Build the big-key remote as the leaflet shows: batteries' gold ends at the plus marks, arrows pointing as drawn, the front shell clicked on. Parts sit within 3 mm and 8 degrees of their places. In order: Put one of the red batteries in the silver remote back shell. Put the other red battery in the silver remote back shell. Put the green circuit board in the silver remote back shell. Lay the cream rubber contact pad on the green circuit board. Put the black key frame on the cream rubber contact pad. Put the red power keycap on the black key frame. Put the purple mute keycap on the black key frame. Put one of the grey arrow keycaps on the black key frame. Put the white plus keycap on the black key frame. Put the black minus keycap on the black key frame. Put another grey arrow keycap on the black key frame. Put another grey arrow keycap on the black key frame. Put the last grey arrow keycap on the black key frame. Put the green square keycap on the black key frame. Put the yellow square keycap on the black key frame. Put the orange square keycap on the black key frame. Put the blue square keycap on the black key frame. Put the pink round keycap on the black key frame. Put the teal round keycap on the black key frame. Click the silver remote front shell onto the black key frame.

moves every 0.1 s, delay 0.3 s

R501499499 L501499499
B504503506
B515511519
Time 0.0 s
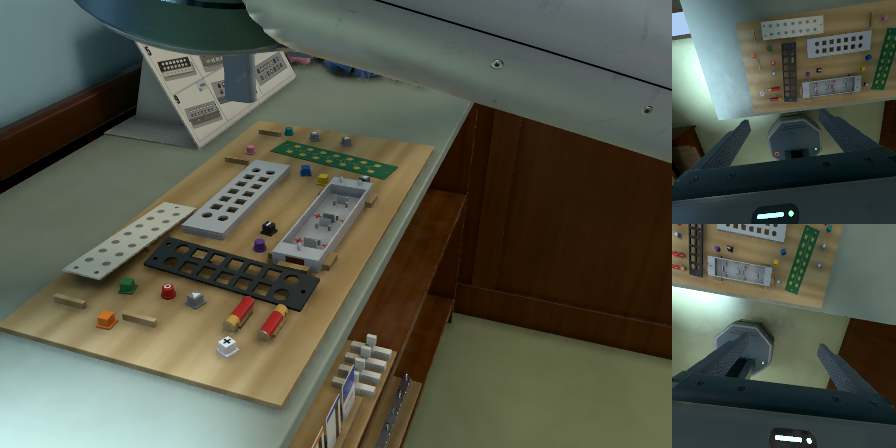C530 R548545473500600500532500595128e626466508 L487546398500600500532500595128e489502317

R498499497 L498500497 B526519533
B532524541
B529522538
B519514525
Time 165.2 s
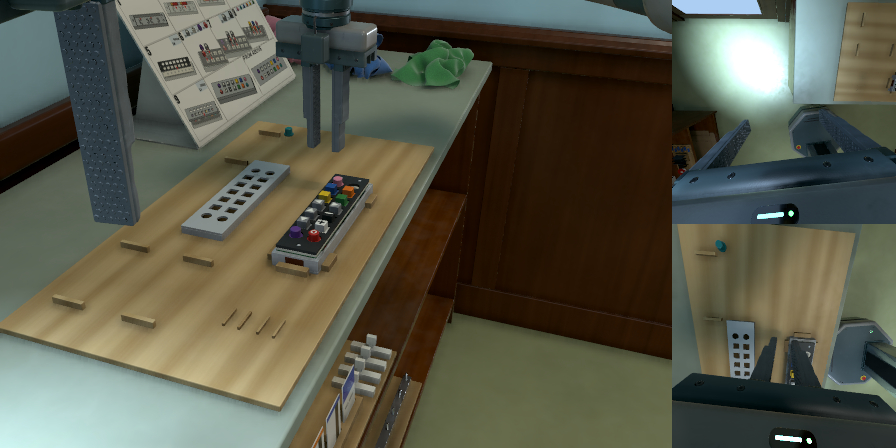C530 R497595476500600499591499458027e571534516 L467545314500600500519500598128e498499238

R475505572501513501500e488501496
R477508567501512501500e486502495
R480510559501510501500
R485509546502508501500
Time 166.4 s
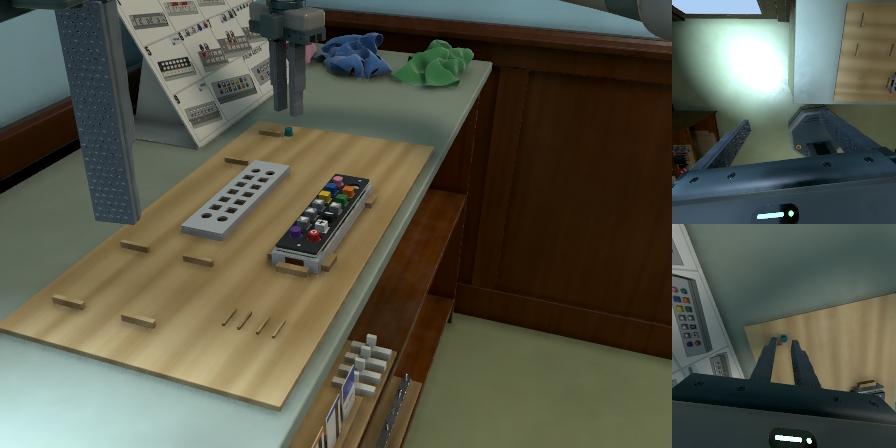C530 R481601523500600500575500434027e566535514 L467545314500600500519500598128e498500238

R500518498
R500523498
R500520498
R501513499
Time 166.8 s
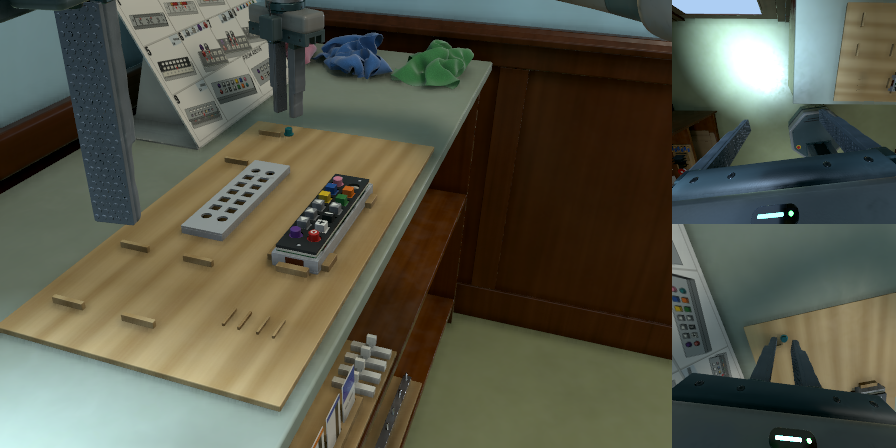C530 R481602523500600500575500434027e566535514 L467545314500600500519500598128e498500238

R501508499
hold
R501500499500500501480
R501499499
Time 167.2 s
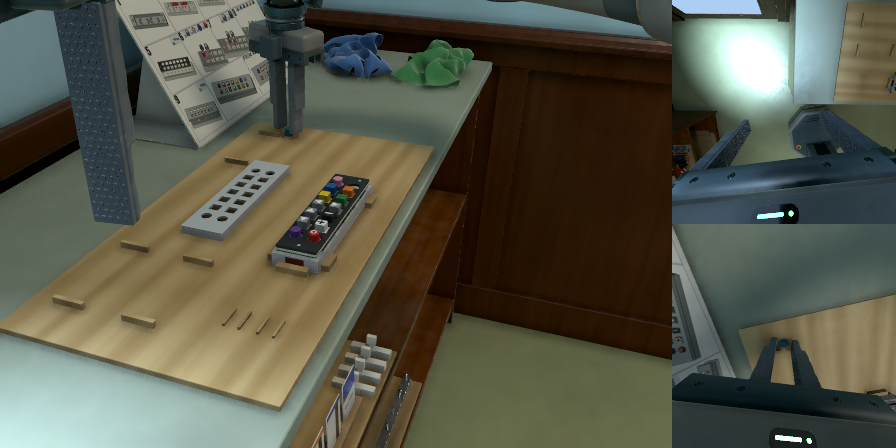C530 R481610523500600500575500434027e565538513 L467545314500600500519500598128e498500238

hold
R501499499500500500500
R500497499
R500491499
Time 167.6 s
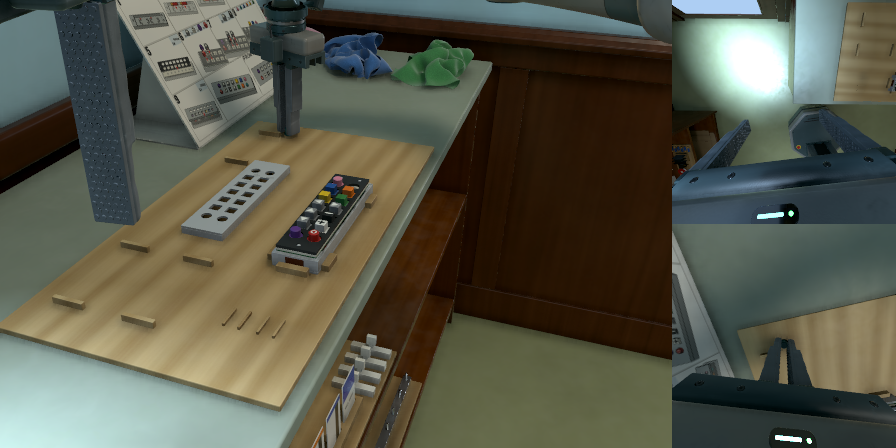C530 R481610523500600500575500434011e566538513 L467545314500600500519500598128e498500238

R501482498500501500500
R504474492500504500500
R509469483500509500500
R516471466500518500500
R522476451500526500500
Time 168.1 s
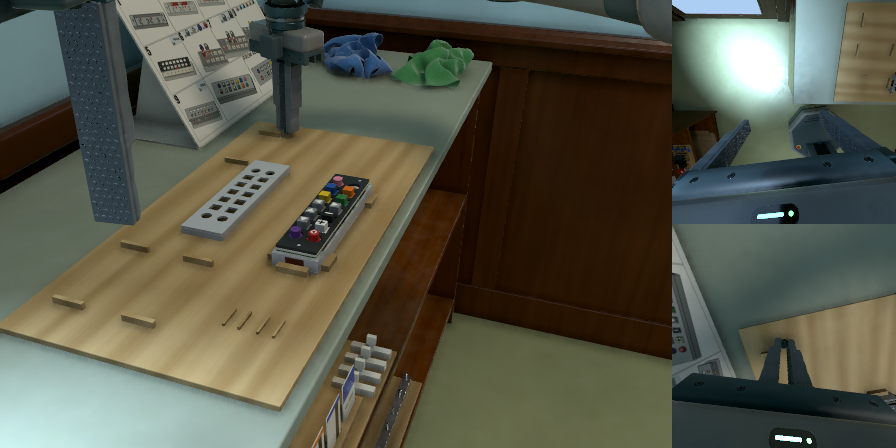C530 R481608523500600500575500434012e566538513 L467545314500600500519500598128e498500238

R528483438500533499500
R531489430499538499500
R533494426499540499500
R535498425499541499500e506500502
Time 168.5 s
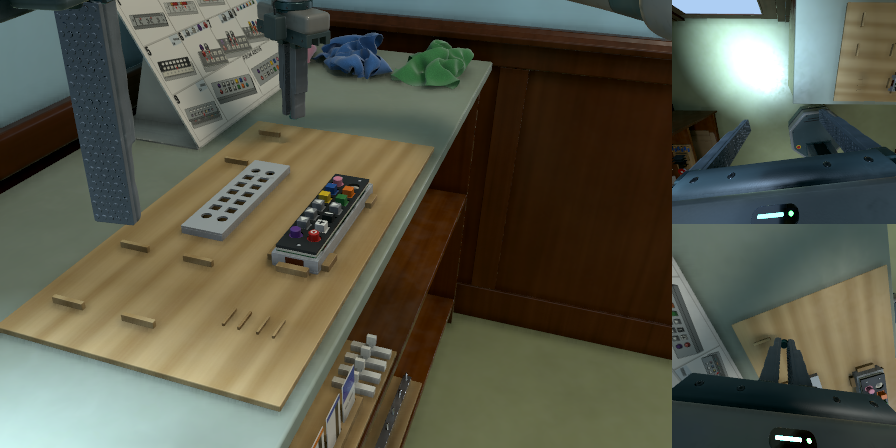C530 R485599513499600501562501422012e571535515 L467545314500600500519500598128e498500238

R535499425499541499500e499497500
R534499426499540500500e496499499
R530501433499536500500e490500497
R525502444499530500500e488504496
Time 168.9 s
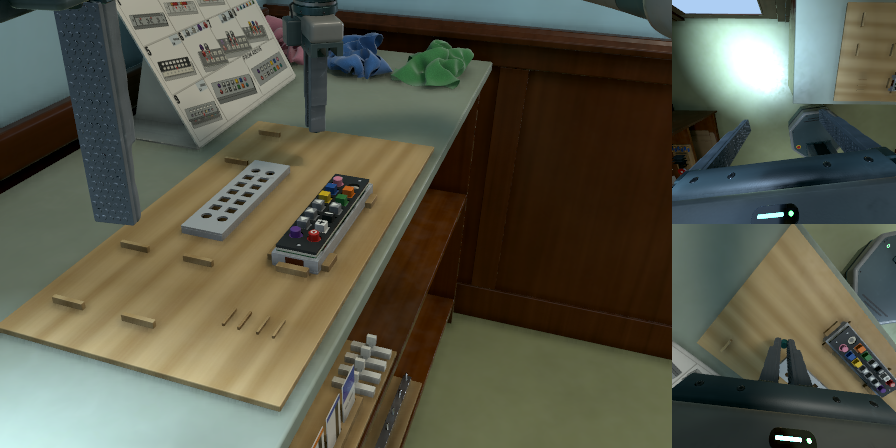C530 R496596487500600501516502401012e575534517 L467545314500600500519500598128e498500238

R519505459498522499500e487504495
R513508472498516499500
R508509484
R504509492
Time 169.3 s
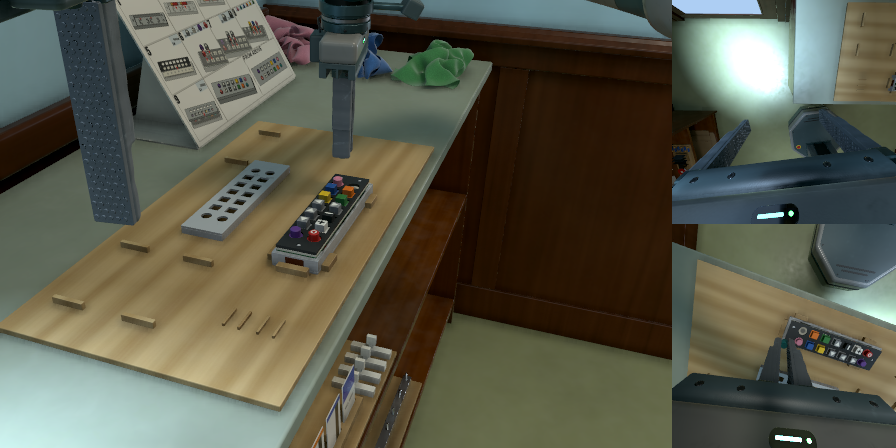C530 R504596467499600502480501402012e573534516 L467545314500600500519500598128e498500239

R502508497500501500500
R501507499
R501504499
hold
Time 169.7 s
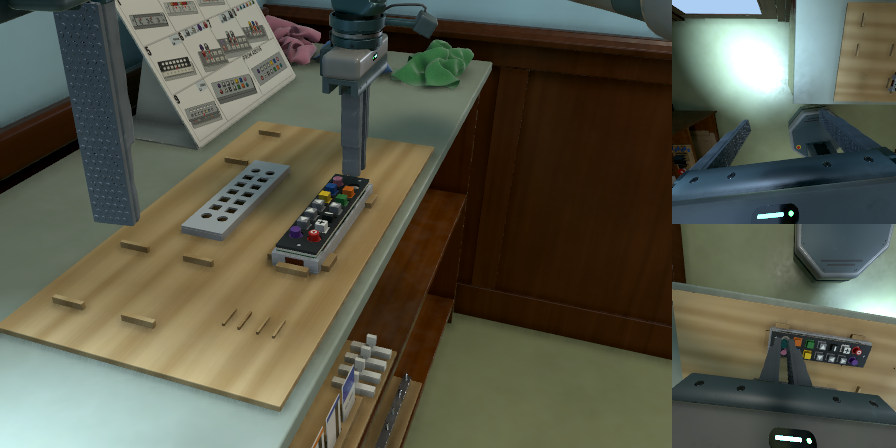C530 R508599460500600500466500406012e572535516 L467545314500600500519500598128e498501239

hold
hold
R500500500
R499501500
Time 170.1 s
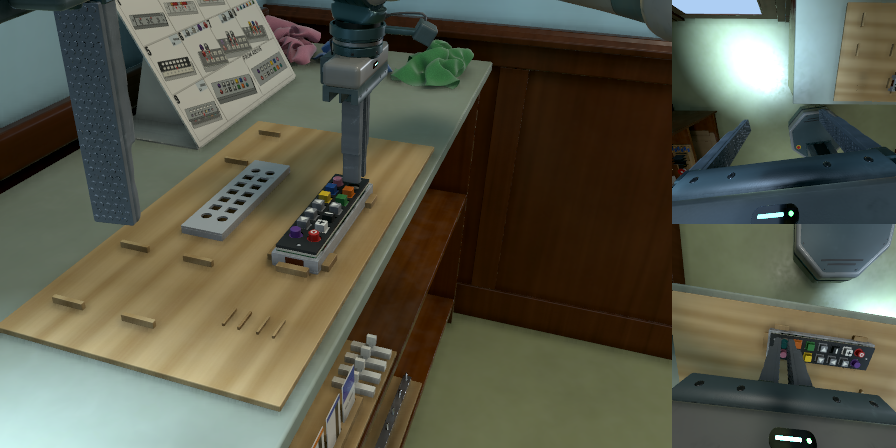C530 R508601460500600500466500406012e572536516 L467545314500600500519500598128e498501239

R499502499
R500503499
R501503499
R501502498
R501501498
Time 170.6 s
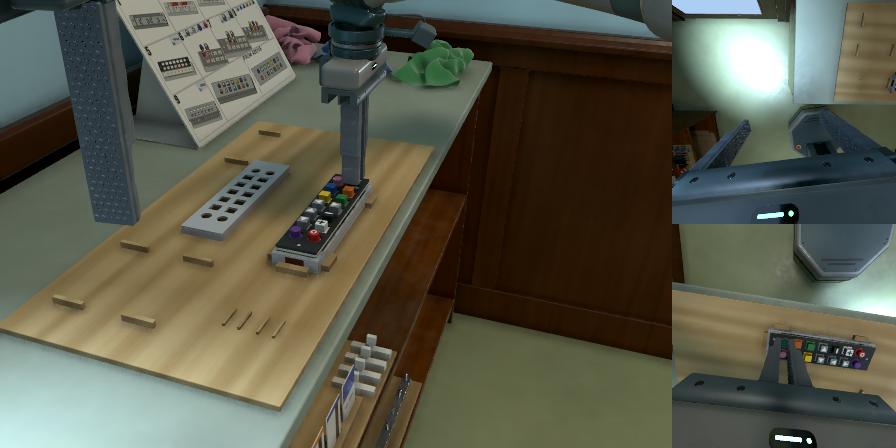C530 R507602460500600500466500406012e571536516 L467545314500600500519500598128e498501239

R501502499
R501503500
R501503501
R501502500
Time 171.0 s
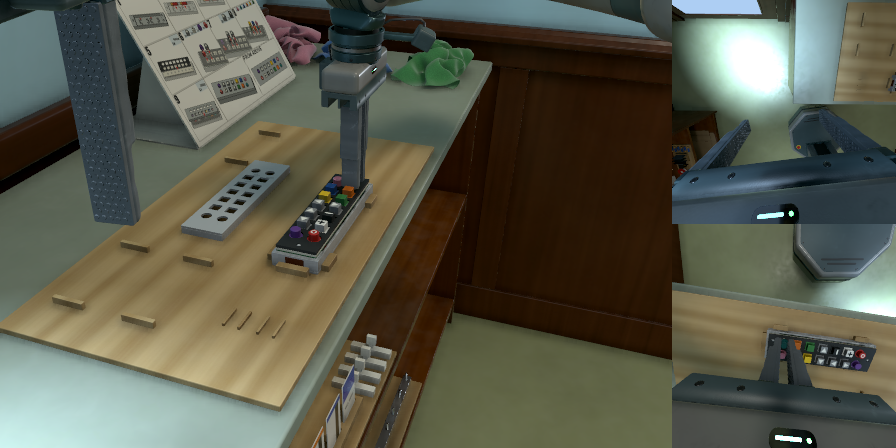C530 R507603459500600500466500406012e571537515 L467545314500600500519500598128e498501239

hold
hold
hold
R501499500500500500514
